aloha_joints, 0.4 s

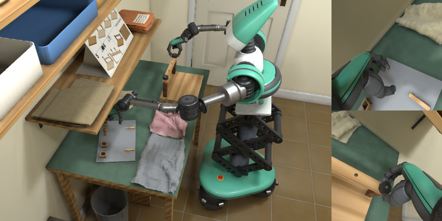R joints 59 68 -42 126 53 -82 54, 504 -244 174, 1 2 -100, 100 -7 1, 26, tips 8 26 124, 25 66 125, 6 69 125, -10 43 56, -22 42 51. L joints 96 44 -98 57 96 -41 -4, 708 321 66, 0 0 -100, -96 26 0, 47, tips 15 -16 125, 23 -77 125, 6 -78 125, -10 -40 66, -21 -39 60. Torso joints 198. Base. Camera 133 1469 1286, 18 -72 -67, -97 -25 0
[1.668, 0.774, -1.719, 1.000, 1.667, -0.717, -0.065, 0.49, 0.015, -0.016, 0.125, 0.023, -0.077, 0.125, 0.006, -0.078, 0.125, -0.010, -0.040, 0.066, -0.021, -0.039, 0.060, 1.031, 1.184, -0.733, 2.200, 0.930, -1.429, 0.934, 0.27, 0.008, 0.026, 0.124, 0.025, 0.066, 0.125, 0.006, 0.069, 0.125, -0.010, 0.043, 0.056, -0.022, 0.042, 0.051, 0.198, 0.000, 0.000, 0.000]

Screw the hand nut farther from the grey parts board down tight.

[1.668, 0.775, -1.718, 1.000, 1.668, -0.716, -0.065, 0.50, 0.015, -0.015, 0.125, 0.023, -0.077, 0.125, 0.006, -0.078, 0.125, -0.010, -0.040, 0.066, -0.021, -0.039, 0.060, 1.048, 1.147, -0.748, 2.203, 0.870, -1.529, 1.045, 0.10, 0.028, 0.066, 0.105, 0.021, 0.046, 0.118, 0.006, 0.048, 0.116, -0.010, 0.044, 0.056, -0.022, 0.042, 0.051, 0.198, 0.000, 0.000, 0.000]
